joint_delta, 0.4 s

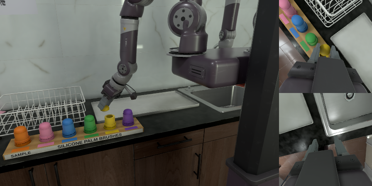R joints 6 14 44 118 3 -3 -3, 333 -217 199, 12 -2 -99, -10 -99 0, 56. L joints 43 5 94 74 0 -30 0, 324 436 131, 43 40 -81, 69 -73 0, 37. Torso joints 917. Base. Camera -492 554 451, 89 -32 -31, -34 -94 -2

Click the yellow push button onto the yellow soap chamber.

R500507505494497494503500 L501530498522500446499490 T504 B500500500
